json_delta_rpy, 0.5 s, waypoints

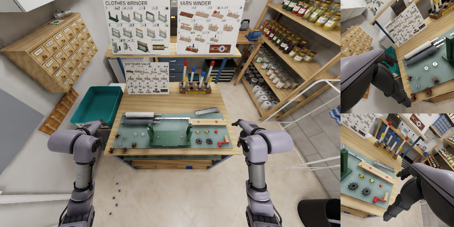R 487 -355 291, 4 -2 -100, 99 -14 4, 96, tips 15 -12 123, 26 105 124, 5 106 125, -11 40 66, -27 38 59. L 485 357 291, 4 3 -100, -99 -14 -4, 96, tips 15 12 123, 26 -105 124, 5 -106 125, -16 -106 122, -40 -102 103. Base. Head 0 55. Camera 231 0 851, 57 0 -82, 0 -100 0

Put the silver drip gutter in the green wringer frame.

{"right": {"position": {"x": 1.8, "y": -0.5, "z": 1.1}, "rotation": {"roll": 0.0, "pitch": -0.1, "yaw": 0.0}, "thumb": {"thumb_x": 0.0, "thumb_y": 0.3, "thumb_z": 0.1}, "index": {"index_x": 0.0, "index_y": -0.1, "index_z": 0.0}, "ring": {"ring_x": 0.1, "ring_y": 0.0, "ring_z": -0.1}, "little": {"little_x": 0.3, "little_y": 0.1, "little_z": -0.1}}, "left": {"position": {"x": 1.9, "y": -0.6, "z": 0.8}, "rotation": {"roll": 0.0, "pitch": -0.1, "yaw": 0.0}, "thumb": {"thumb_x": 0.0, "thumb_y": -0.1, "thumb_z": 0.0}, "index": {"index_x": 0.0, "index_y": 0.1, "index_z": 0.0}, "middle": {"middle_x": 0.0, "middle_y": 0.1, "middle_z": 0.0}}, "base": {"forward": 98.6, "left": -48.3, "turn_left": 8.2}}
